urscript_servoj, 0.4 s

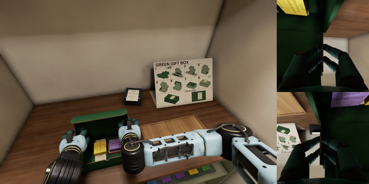R joints 58 30 -89 120 -5 -93 2, 511 -54 974, 89 -5 -45, 7 100 2, 0, tips 18 -10 130, 19 3 129, -19 5 130, -19 -8 130. L joints -6 10 -25 130 -28 -67 -54, 506 159 974, 89 11 -45, -13 99 -2, 0, tips 19 5 131, 19 -7 130, -19 -8 130, -19 5 130. Torso joints 731. Base. Head -13 38. Camera 138 -19 1444, 77 -17 -61, -22 -98 0
servoj([1.0172, 0.5188, -1.5579, 2.0861, -0.0807, -1.6154, 0.0399]) # right
rq_move(255) # right
set_thumb([0.018, -0.010, 0.130]) # right
set_index([0.019, 0.003, 0.129]) # right
set_middle([-0.019, 0.005, 0.130]) # right
set_ring([-0.019, -0.008, 0.130]) # right
servoj([-0.1091, 0.1732, -0.4427, 2.2744, -0.4960, -1.1685, -0.9482]) # left
rq_move(255) # left
set_thumb([0.019, 0.005, 0.131]) # left
set_index([0.019, -0.007, 0.130]) # left
set_middle([-0.019, -0.008, 0.130]) # left
set_ring([-0.019, 0.005, 0.130]) # left
set_torso([0.731])
set_base([0.000, 0.000, 0.0000])
set_head([-0.2204, 0.6586])

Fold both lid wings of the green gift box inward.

servoj([0.9176, 0.4914, -1.7991, 1.9814, -0.6159, -1.6572, 0.2617]) # right
set_thumb([0.018, 0.013, 0.116]) # right
set_index([0.019, -0.027, 0.107]) # right
set_middle([-0.019, -0.027, 0.106]) # right
set_ring([-0.019, 0.024, 0.108]) # right
servoj([-0.3824, 0.1946, -0.4394, 2.1504, -1.1431, -0.6316, -0.3941]) # left
set_thumb([0.019, -0.018, 0.116]) # left
set_index([0.019, 0.027, 0.105]) # left
set_middle([-0.019, 0.027, 0.103]) # left
set_ring([-0.019, -0.022, 0.113]) # left
set_base([0.000, 0.000, -0.0001])
